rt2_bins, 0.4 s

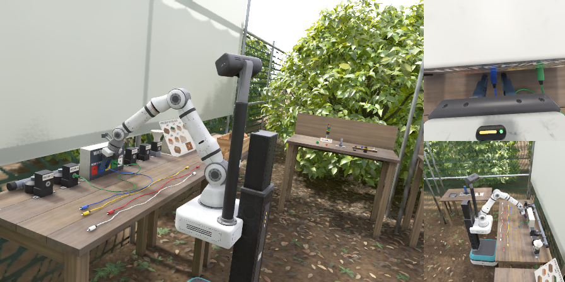R 680 118 69, 43 2 -90, 7 -100 1, 31. Base. Camera -535 1355 620, 42 -88 -21, -89 -45 11

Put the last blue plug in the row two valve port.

0 103 151 151 128 128 140 184 128 128 128
